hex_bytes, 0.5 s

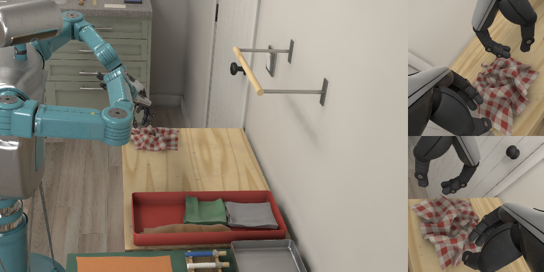R -162 919 1828, 0 100 0, 77 0 64, 20, tips 15 31 123, 21 65 125, 4 67 124. L -200 918 1952, 0 100 0, -99 0 11, 25, tips 15 -27 124, 21 -67 125, 4 -67 125. Base. Camera 1019, 3 46 89, 100 -8 0

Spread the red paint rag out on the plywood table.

8287EB8697FD7F75E1BFD7F377682380083581B8008138167F17F68778047FE8A4BC6800800800800800800800800800800800800
